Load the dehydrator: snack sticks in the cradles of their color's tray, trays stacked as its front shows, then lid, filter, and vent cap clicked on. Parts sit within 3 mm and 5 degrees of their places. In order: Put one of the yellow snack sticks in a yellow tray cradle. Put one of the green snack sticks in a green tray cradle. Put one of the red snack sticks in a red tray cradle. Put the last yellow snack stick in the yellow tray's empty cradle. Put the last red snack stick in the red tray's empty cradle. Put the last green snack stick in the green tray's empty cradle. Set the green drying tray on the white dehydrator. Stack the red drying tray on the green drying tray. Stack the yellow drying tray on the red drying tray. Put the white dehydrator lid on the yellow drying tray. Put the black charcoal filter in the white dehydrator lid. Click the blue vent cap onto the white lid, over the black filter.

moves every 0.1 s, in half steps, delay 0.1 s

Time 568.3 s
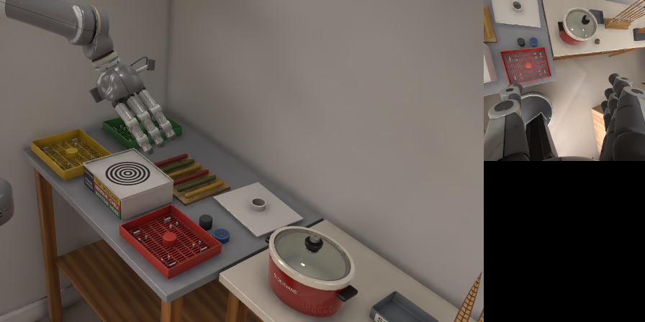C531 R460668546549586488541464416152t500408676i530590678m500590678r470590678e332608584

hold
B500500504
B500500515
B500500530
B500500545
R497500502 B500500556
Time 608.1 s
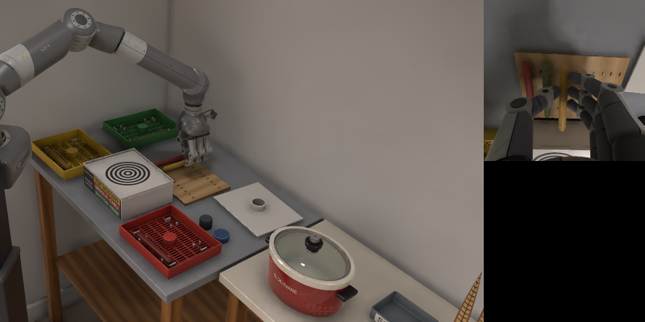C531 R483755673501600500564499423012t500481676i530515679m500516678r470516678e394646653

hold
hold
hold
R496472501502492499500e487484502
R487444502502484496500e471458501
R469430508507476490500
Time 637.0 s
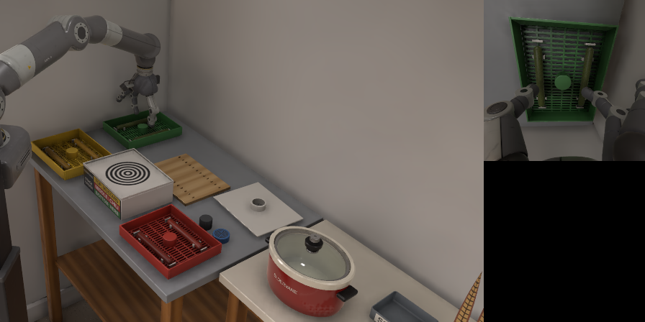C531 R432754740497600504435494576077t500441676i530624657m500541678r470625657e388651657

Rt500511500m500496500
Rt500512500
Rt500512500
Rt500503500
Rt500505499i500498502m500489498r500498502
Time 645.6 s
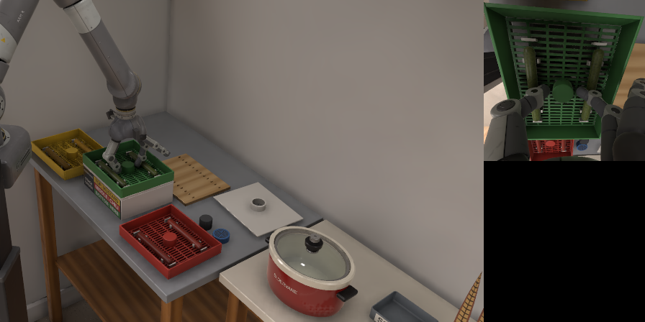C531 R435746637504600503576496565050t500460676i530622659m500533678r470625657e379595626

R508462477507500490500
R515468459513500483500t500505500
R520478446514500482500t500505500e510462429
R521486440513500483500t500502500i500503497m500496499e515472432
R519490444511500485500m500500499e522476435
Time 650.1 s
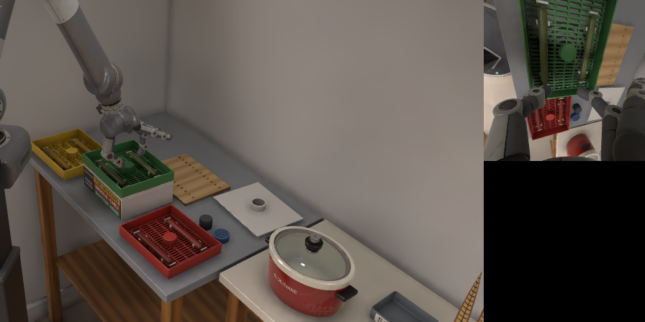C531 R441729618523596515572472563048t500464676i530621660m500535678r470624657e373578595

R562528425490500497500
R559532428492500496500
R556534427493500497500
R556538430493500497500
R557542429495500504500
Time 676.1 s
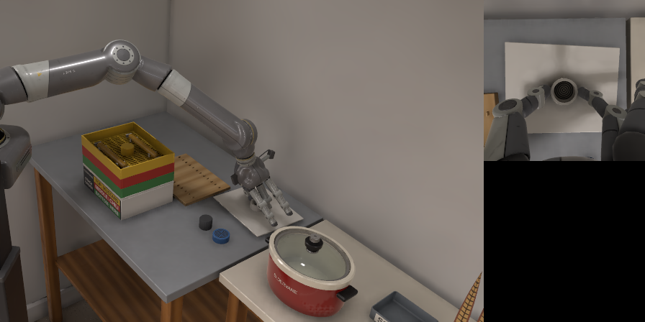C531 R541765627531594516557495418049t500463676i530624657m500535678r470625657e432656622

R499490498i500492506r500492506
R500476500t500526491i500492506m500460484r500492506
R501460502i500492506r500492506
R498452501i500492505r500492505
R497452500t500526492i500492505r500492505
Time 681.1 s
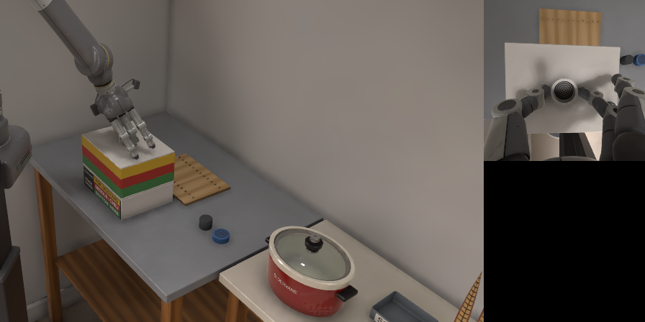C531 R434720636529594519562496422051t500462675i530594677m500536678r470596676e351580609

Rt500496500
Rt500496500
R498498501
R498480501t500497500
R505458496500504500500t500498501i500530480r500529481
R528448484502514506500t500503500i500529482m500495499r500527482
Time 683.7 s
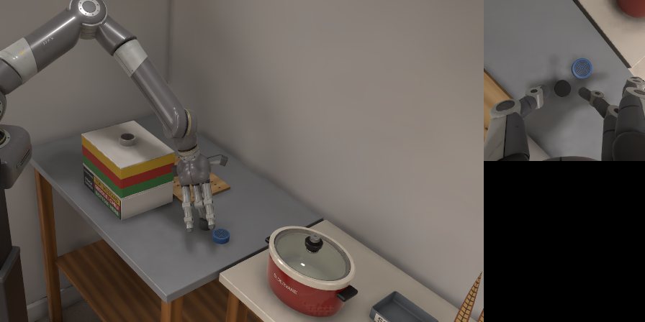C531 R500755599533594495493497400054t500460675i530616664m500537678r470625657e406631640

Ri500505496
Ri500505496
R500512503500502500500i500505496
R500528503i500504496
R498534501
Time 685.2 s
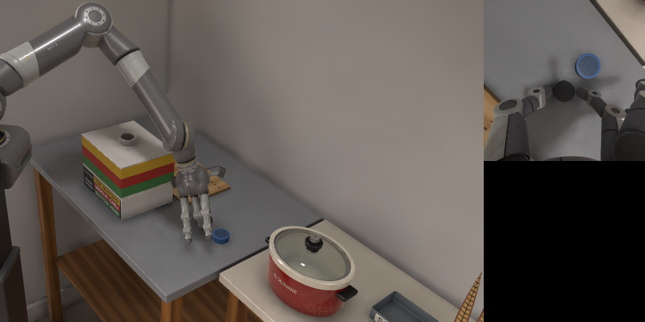C531 R499765600534594494493496400042t500466675i530624657m500531678r470625657e409637641

Rt500504500m500496500
Rt500504500m500496500
Ri500499501m500494499r500499501
R500492500t500510497i500494505m500484495r500494505
R500480500t500517494i500493506m500474490r500493506
R500466500t500518493i500492506m500473489r500493506
R499456498t500519494i500492506m500472489r500492506
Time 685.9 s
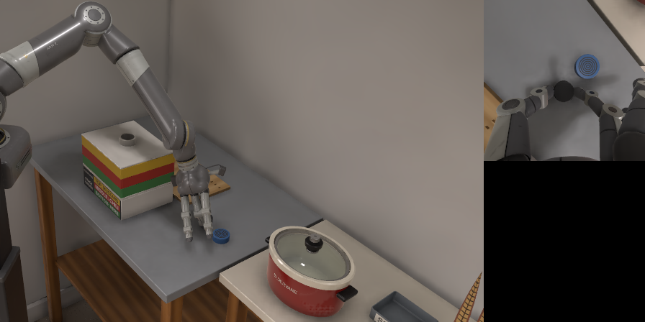C531 R499763600534594494493496400034t500470675i530620661m500527677r470621660e408636641

R500456500i500492506r500492506
R500460500i500492505r500492506
R500474500i500492505r500492505
R500490500i500492505r500492505
Ri500492505r500493504
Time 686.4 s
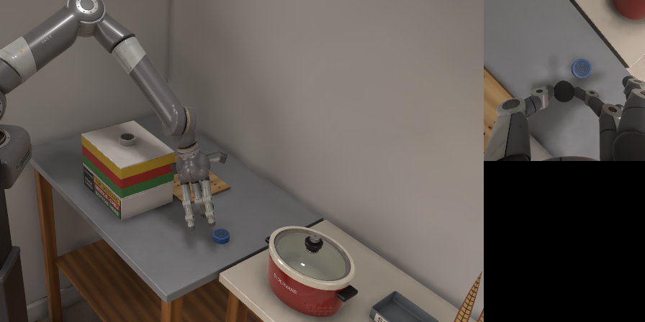C531 R499753600534594494493497400033t500470675i530608669m500527677r470610669e404629640

Ri500492505r500493504
Ri500492504r500494503
R497480502
R495452504500498500500r500496502
R483424507503494500500i500497501r500496501
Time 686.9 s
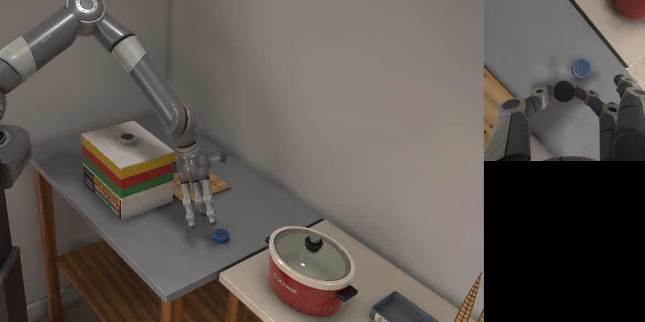C531 R499751600534594494493497400033t500470675i530597675m500527677r470600674e404628640

R467410516506492501500
R453408524508492504500r500497501e439426485
R442414532511490505500e433426479
R433424537511488505500
R425434540509488506500
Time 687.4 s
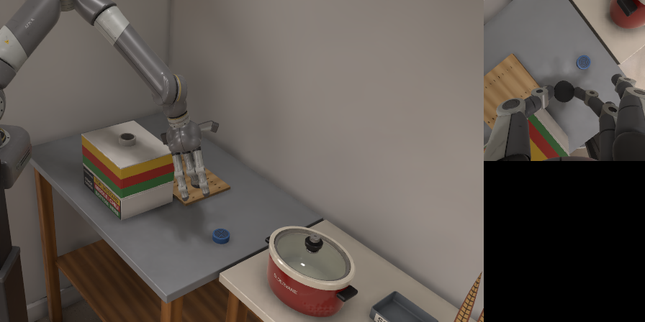C531 R489728606533594502500503400033t500470675i530594676m500527677r470595676e389609636

R418442544507488507500
R416450548505490506500
R413458551502490506500
R412464552500488507500
R413470551499488506500e415464465
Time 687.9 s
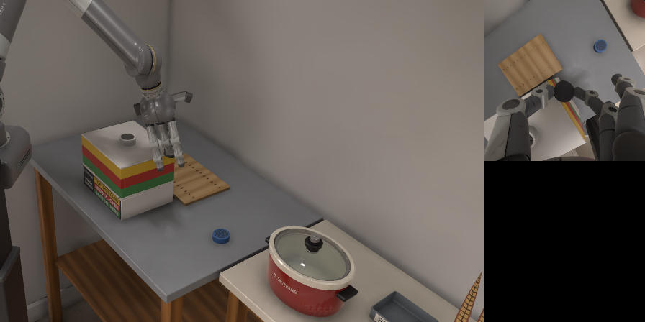C531 R467712618528595511510509401033t500470675i530594676m500527677r470595676e366593628

R416476548498490501500e422458448
R420484546496492498500e427462444
R426492541494492495500e430476454
R431498540490492493500e432490468
R440508536489492491500e437502489
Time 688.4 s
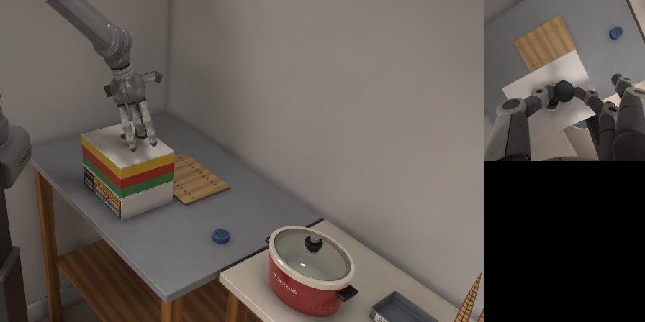C531 R442707631529595510520504402033t500470675i530594676m500527677r470595676e340584614

R454518528490492490500
R470518517493494493500
hold
R500502500
hold
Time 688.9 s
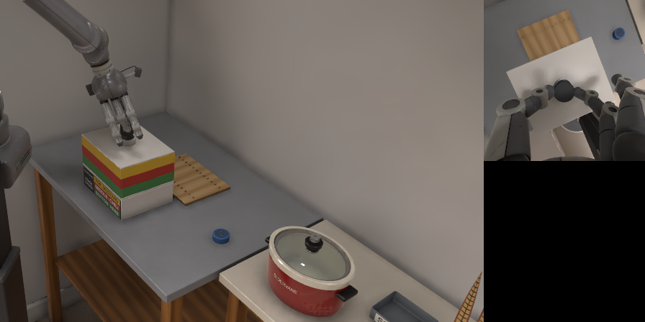C531 R433709636535594505525496403033t500470675i530594676m500527677r470595676e331586616

R500500500
R498506501
R502518499
R503522498500502503500
R502520499
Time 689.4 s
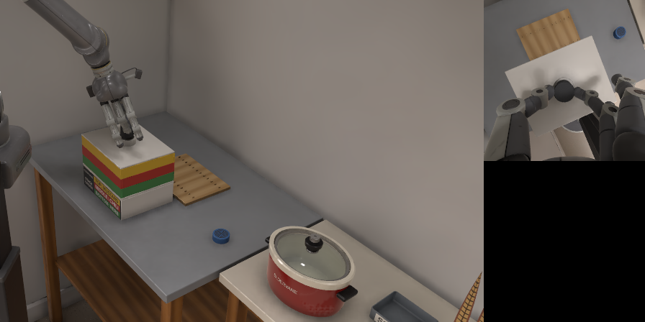C531 R433711636534594505525497403033t500470675i530594676m500527677r470595676e333586617

R498520501500500500500
R497522500
R499524498
R500524500t500517495m500473490
Rt500508498m500486496
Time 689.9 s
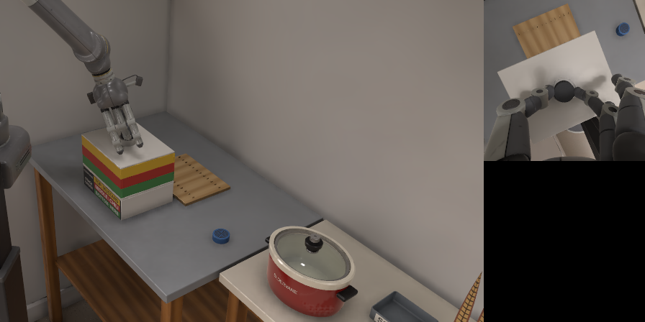C531 R434717636534594505524497403033t500471675i530594676m500527677r470595676e337587619

R498504501t500499500m500500501
R498500501t500498500m500501500
R500496500t500497500m500502500
R500494500t500496500m500502499
Rt500497500m500502500
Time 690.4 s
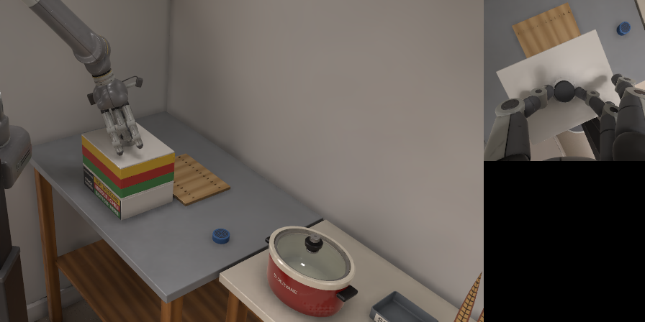C531 R434717636533594505524497403038t500468675i530594676m500529678r470595676e337587619

Rt500499500
Rt500499500i500509496m500502500r500509496
Ri500519489m500502500r500517491
R500486497t500499501i500520489r500517490
R503464493t500499501i500519488r500516489
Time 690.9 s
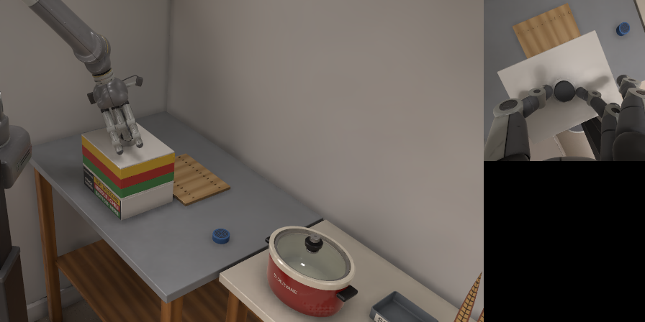C531 R434716636533594505524497403043t500466675i530606670m500532677r470606671e337587619

R503460480i500513491m500501501r500515489
R507474465t500499500i500508493
R511494460i500505496r500507494
R511510467i500504496r500503497
R506518481
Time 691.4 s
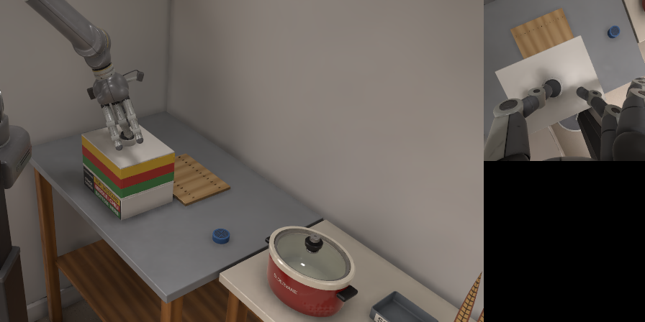C531 R435710629533594505524497403046t500464676i530621660m500534678r470623658e335584613

R501522492
R499524498i500505496
R499528498
R499530498i500503497
R499530498t500498503
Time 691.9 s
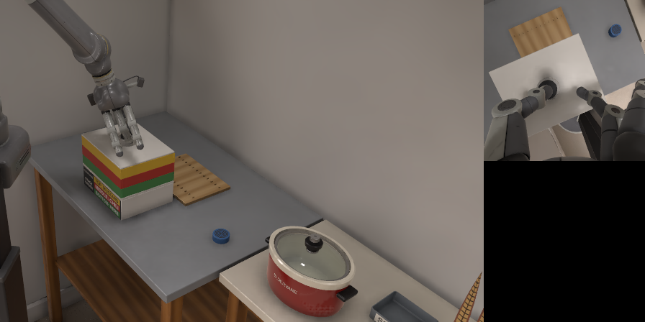C531 R436713627534594508524500403045t500466674i530625657m500534678r470624657e341582611

hold
hold
R499504496t500496504
R499482496
R508460497492500499500t500497503
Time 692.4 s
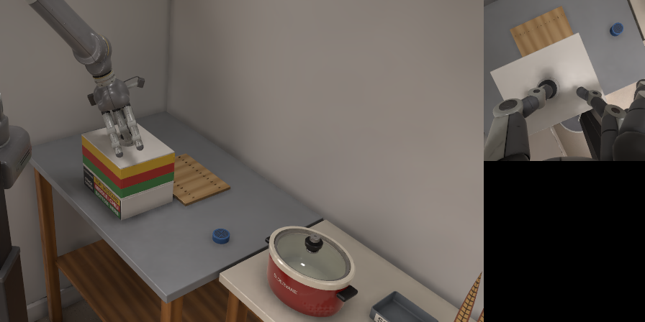C531 R436712627532594508524500403046t500464676i530625656m500534678r470624657e342581609

R517448490496500501500t500496500m500504500
R535470480501502504500t500492499m500509500e525488487
R550498474505502506500e563484484
R556508472506502508500t500495499e570492498
R552510472505502506500e562502514
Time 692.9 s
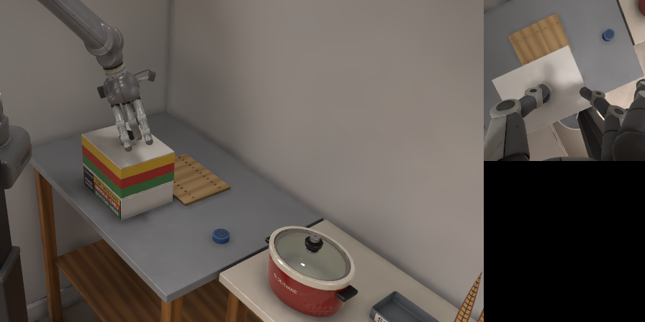C531 R445705622529595509523502403061t500457677i530625656m500541678r470624657e344580608

R549516472502502503500e557512528
R549522472501502502500e556520536
R553526471503502500500e555526542
R563532467502504499500e564538555
R571540461e577548558
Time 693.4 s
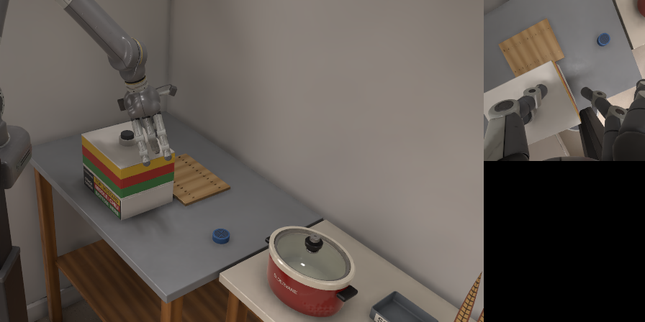C531 R459711615526596510521505402064t500455676i530625656m500542678r470624657e360584616

R577548456499504496500e589548541
R583554455498504494500e594544521
R580556454498504494500
R579556455498506494500
R578560458495506494500
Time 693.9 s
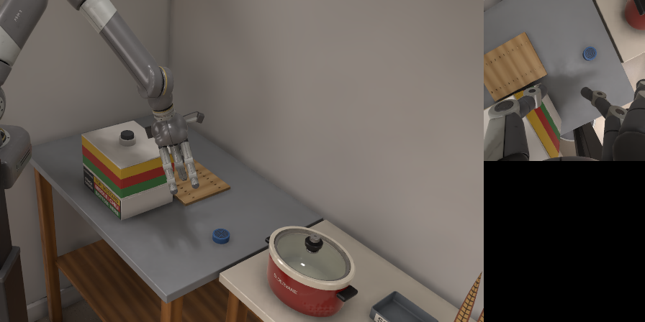C531 R481726603529595508517503402064t500455676i530625656m500542678r470624657e385598626

R577562459495504494500
R575564460495504494500
R574566459495506494500
R569572462496506495500
R565576467496504495500
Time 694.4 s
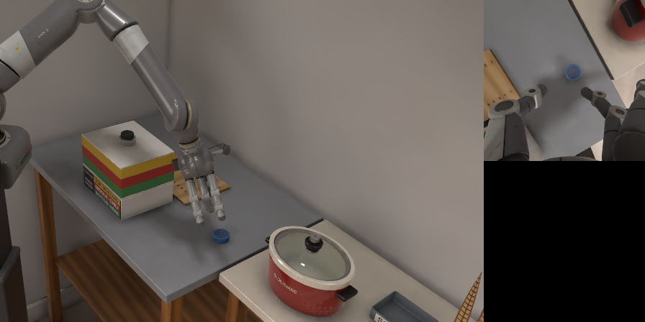C531 R502744591533594503513498401064t500455676i530625656m500542678r470624657e409616626

R548570475498504497500
R528558484498504497500
R514534495
hold
hold
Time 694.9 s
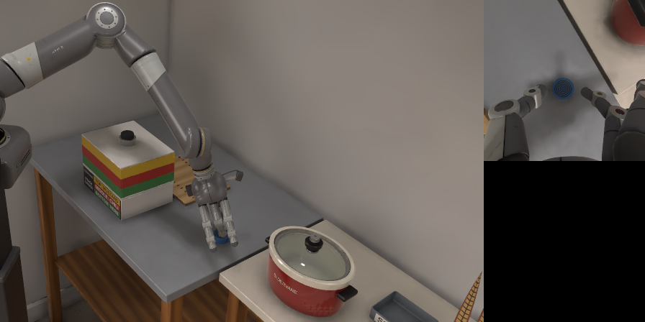C531 R512759587534594500510497401064t500455676i530625656m500542678r470624657e422631624

hold
hold
R500500500
R500504500
R500520500
R500532500
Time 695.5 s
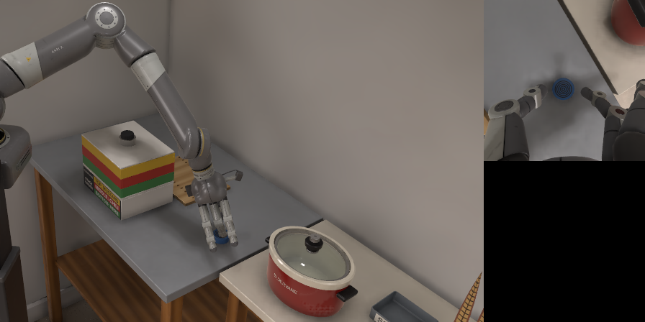C531 R512760587535594500510497401064t500455676i530625656m500542678r470624657e422631624

R500532500
R500526500e508522504
R498520501
R498516501t500505500m500495500
R500510500
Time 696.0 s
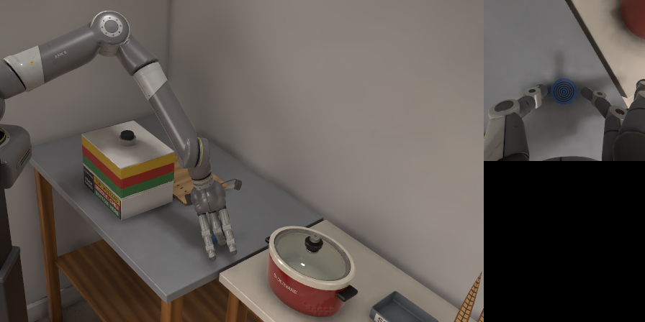C531 R512768587534594500510496401064t500455676i530625656m500542678r470624657e424637625

Rt500505500m500495500
R499504498t500506500m500494500
Rt500506500m500494500
Rm500494500
Rt500506500m500494500
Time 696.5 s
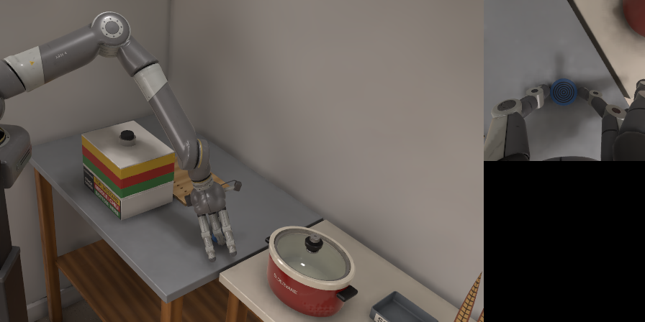C531 R512768587535594501510497401050t500461676i530625656m500534679r470624657e425637624

Rt500507498i500498502m500490497r500499501
Rt500517495i500493506m500476492r500495504
Rt500527491m500463484r500493506
R500498497t500528491i500492506m500462484r500492506
R499488498i500492506m500462484r500492506
R500474500i500492506r500492506
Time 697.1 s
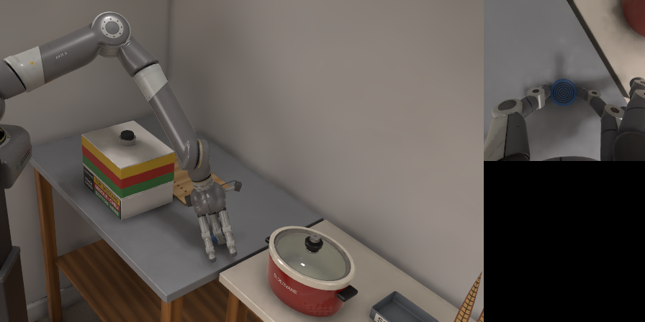C531 R512768587535594500510497401045t500463675i530617663m500531678r470617663e425637624

R500460500i500492505r500492505
R498454501i500492505r500492505
R500458500i500492505r500492505
R502466499i500492505r500492505
R500482500i500492505r500492504
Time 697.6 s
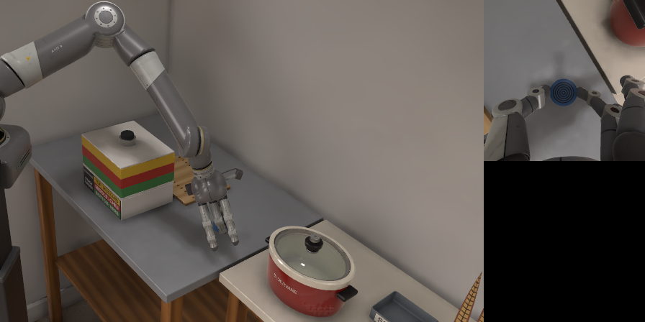C531 R512757587535594500510496401045t500463675i530605671m500531678r470605671e421631625

Ri500493504r500491504
hold
hold
R495476504
R486448508500498500500
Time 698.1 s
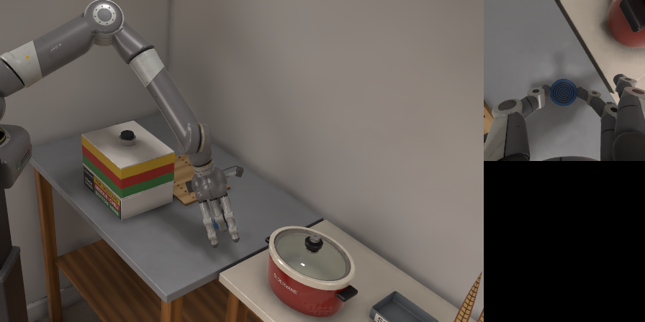C531 R511756587534594500510496401045t500463675i530598676m500531678r470596675e421630625

R471430518
R456424527501496502500
R444424536504496502500
R438430537505496504500
R433438541504496505500
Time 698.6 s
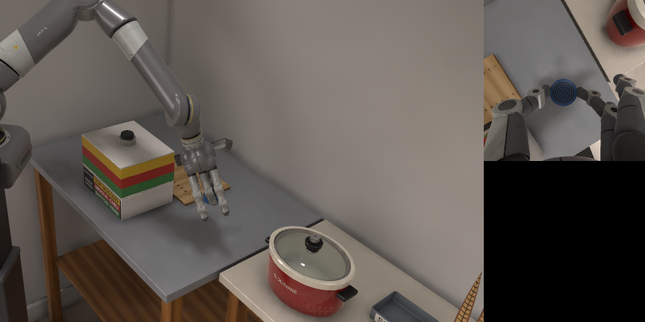C531 R500736594534594503513499401045t500463675i530597676m500531678r470595675e408614627

R431442545504496505500
R428446547505496506500
R425448547505494506500
R425452550505494506500e416458497
R423454551504496505500
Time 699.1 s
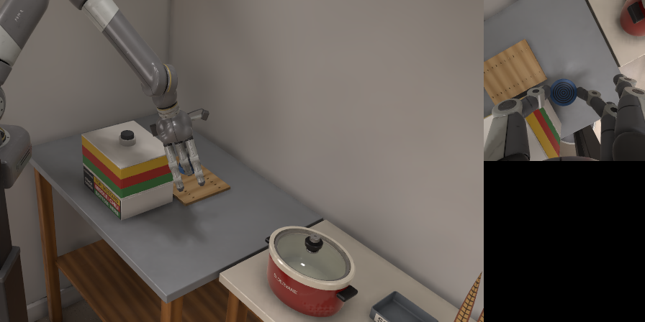C531 R481720606531595508517503402045t500463675i530597676m500531678r470595675e386598626

R422458552502496506500
R423462551502496506500
R426466548501496504500e421468476
R428470547500496503500e422472475
R431476545500496500500e421484486
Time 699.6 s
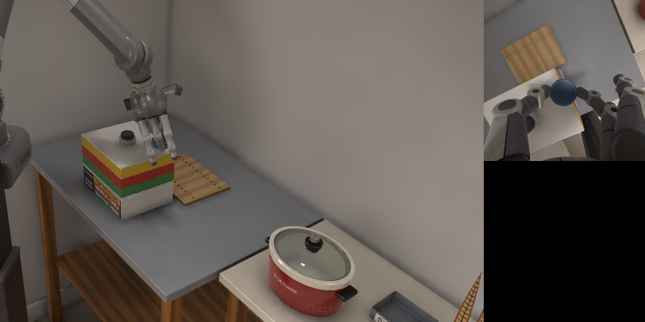C531 R460710620527596511520506402045t500463675i530597676m500531678r470595675e362588622

R433480544499496498500
R433484544496498498500
R435492543494498495500
R434498545494498492500
R444510538494498492500
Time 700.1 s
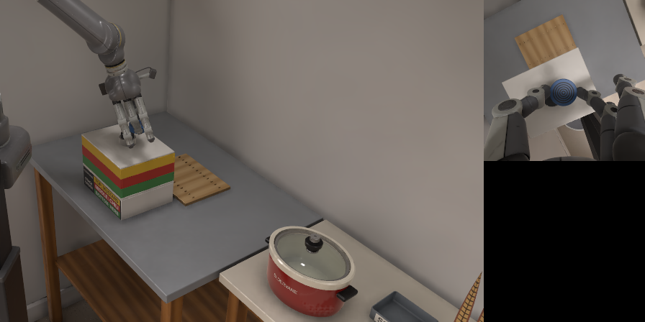C531 R441706631531595509523502403045t500463675i530597676m500531678r470595675e338588621

R463526524493498493500
R484526512495498496500
R494512505
hold
hold
